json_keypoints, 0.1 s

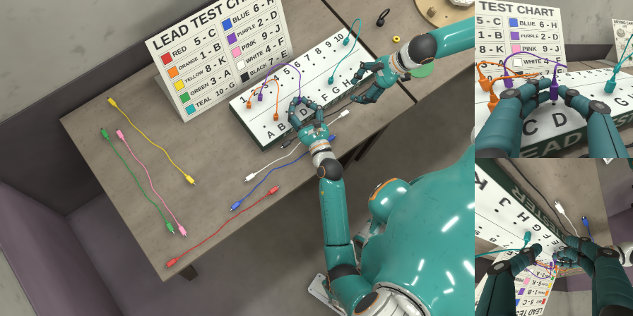R 397 -277 139, 37 34 -87, -67 74 0, 36, tips 0 -27 146, 12 26 147, -12 26 147. L 509 -165 82, 83 -54 -11, -55 -84 -3, 8, tips 0 14 145, 12 -12 146, -12 -12 146. Base. Camera 267 413 1351, 21 -24 -95, -77 -63 0
{"right": {"points": [352.9, -317.9, 242.8, 415.8, -298.2, 138.6, 378.1, -256.6, 138.9], "thumb": [0.0, -27.3, 145.7], "index": [11.5, 26.1, 146.9], "middle": [-11.5, 26.0, 146.9]}, "left": {"points": [408.4, -100.0, 94.8, 500.8, -176.8, 81.5, 516.3, -152.9, 82.4], "thumb": [0.0, 13.6, 144.6], "index": [11.5, -11.6, 146.1], "middle": [-11.5, -12.4, 146.3]}, "base": [0.0, 0.0, 0.000]}

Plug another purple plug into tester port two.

{"right": {"points": [352.9, -317.9, 242.7, 415.8, -298.3, 138.6, 378.0, -256.4, 138.8], "thumb": [0.0, -26.5, 145.6], "index": [11.5, 26.2, 146.9], "middle": [-11.5, 26.1, 146.9]}, "left": {"points": [408.4, -100.0, 92.8, 503.1, -173.2, 79.7, 514.0, -156.5, 80.2], "thumb": [0.0, 5.0, 141.3], "index": [11.5, -1.4, 141.6], "middle": [-11.5, -6.1, 144.2]}, "base": [0.0, -0.1, 0.000]}
